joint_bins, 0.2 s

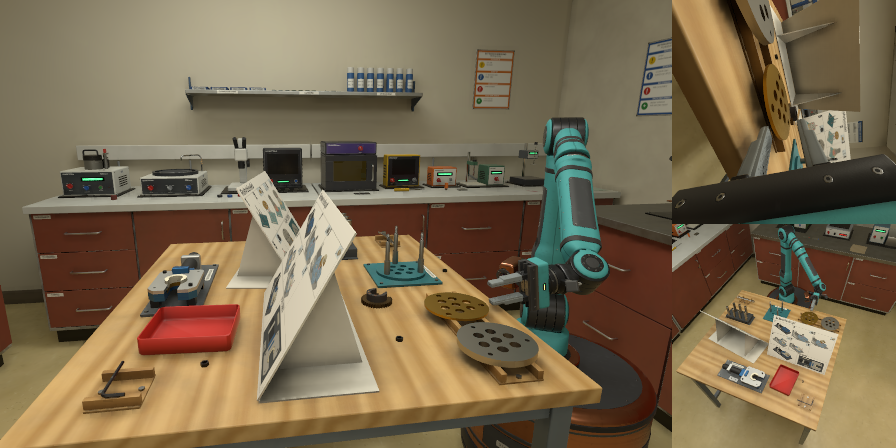R joints -79 -6 134 80 -62 39, 356 500 894, 94 29 -16, 15 5 99, 34. Base. Camera 587 1414 1262, 15 -96 -23, -99 -15 0

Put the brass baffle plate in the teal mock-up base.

129 130 129 123 126 132 79 128 128 128
